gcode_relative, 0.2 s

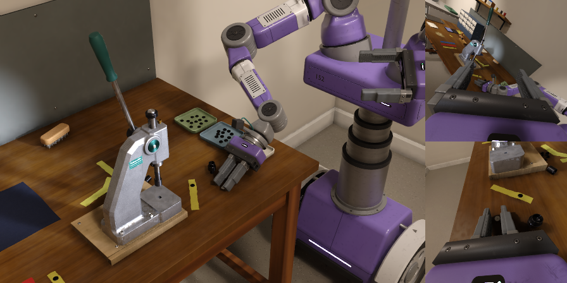R 626 -58 18, 87 3 -50, 4 -100 0, 23. L 461 199 362, 61 -79 -7, -72 -58 37, 94. Camera 1369 690 887, -56 -60 -57, -72 69 -2

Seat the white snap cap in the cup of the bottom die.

T1 G91 G1 X0.0 Y0.0 Z0.0 A0.0 B0.0 C0.0 S11.0
